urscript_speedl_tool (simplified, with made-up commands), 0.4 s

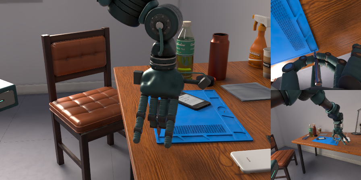R 61 350 658, 0 100 0, -29 0 -96, 4, tips 0 -13 128, 35 100 132, 12 9 130, -12 10 132, -35 100 132. Camera 404, 0 37 93, 100 1 0

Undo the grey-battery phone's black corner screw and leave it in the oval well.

speedl(in_tool([0.001, 0.001, -0.010, 0.00, 0.00, 0.00]), a=5)
rq_move(255)
set_thumb([0.000, 0.000, 0.000])
set_index([0.000, 0.000, 0.000])
set_middle([0.000, 0.000, 0.000])
set_ring([0.000, 0.000, 0.000])
set_little([0.000, 0.000, 0.000])
